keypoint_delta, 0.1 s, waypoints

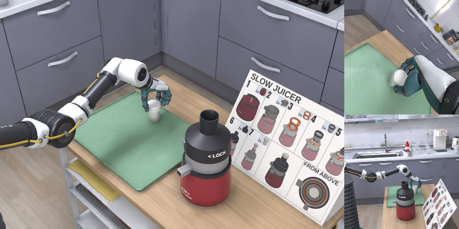R -70 976 1293, 0 100 0, 64 0 77, 48, tips 15 14 124, 21 76 125, 3 77 125, -13 70 121, -28 72 110. Base. Camera 1049, 0 62 78, 100 0 0

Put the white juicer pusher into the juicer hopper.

R500480490509500511491500489t500511499i500493499m500495499r500500500l500500500 B500500500
